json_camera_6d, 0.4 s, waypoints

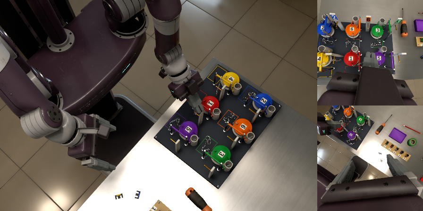R -127 108 857, 49 35 80, 4 90 -43, 94. L 127 7 1079, 45 74 51, -76 61 -21, 2. Base. Camera 1121, -6 -40 -92
{"right": {"position": [-0.127, 0.108, 0.857], "rotation": [0.872, -0.240, -0.425, 0.042, 0.904, -0.426], "gripper": 0.094}, "left": {"position": [0.127, 0.007, 1.079], "rotation": [0.466, 0.292, -0.835, -0.764, 0.608, -0.213], "gripper": 0.002}, "base": [0.000, 0.000, 0.000]}

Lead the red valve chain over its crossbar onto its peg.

{"right": {"position": [-0.127, 0.107, 0.857], "rotation": [0.873, -0.241, -0.425, 0.042, 0.904, -0.426], "gripper": 0.094}, "left": {"position": [0.129, 0.005, 1.095], "rotation": [0.480, 0.282, -0.831, -0.749, 0.624, -0.222], "gripper": 0.000}, "base": [0.000, 0.000, 0.000]}
